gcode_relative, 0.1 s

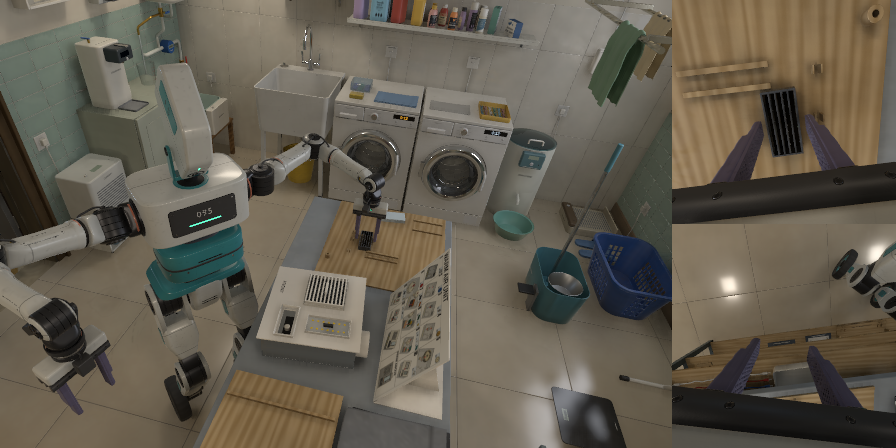R 450 -411 188, 0 0 -100, -41 91 0, 71. L 225 610 40, -1 0 -100, -74 -67 1, 63. Base. Camera 1150 -323 1105, -61 51 -61, 60 80 7

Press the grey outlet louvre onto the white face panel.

T2 G91 G1 X-0.1 Y-0.1 Z-2.0
